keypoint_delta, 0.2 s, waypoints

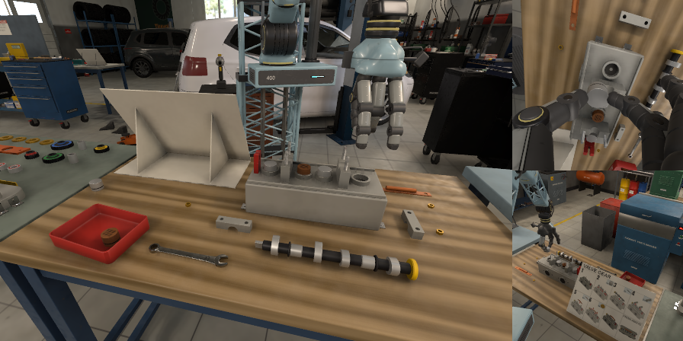R 241 173 551, 0 100 1, -4 1 -100, 26, tips 0 -26 175, 30 95 176, 0 23 177, -30 94 176. Base. Camera 394, 0 47 88, 100 0 0

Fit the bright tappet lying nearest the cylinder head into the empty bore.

R505510484502500485497500515t500518493i500500500m500472489r500500500 B500500500
